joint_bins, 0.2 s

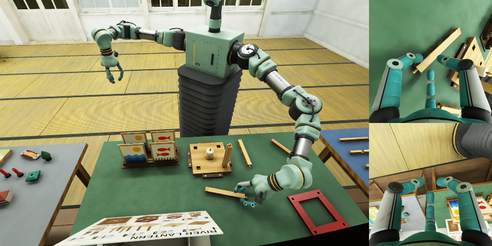R joints 104 68 -93 104 -124 121 85, 441 -407 272, 0 0 -100, 0 100 0, 31, tips 0 -24 147, 20 12 146, -20 11 146. L joints 60 66 -83 59 -68 71 -111, 506 473 42, 26 -55 -80, 35 -72 60, 35, tips 0 24 147, 23 -13 146, -23 -13 147. Torso joints 386. Base. Camera 923 491 763, -58 -45 -67, -61 79 0

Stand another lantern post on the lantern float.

128 128 128 128 128 128 128 56 128 128 128 128 128 128 128 128 128 124 124 129 123 130 126 125 46 128 126 128 127 128 128 130 129 128 128 128 128 128
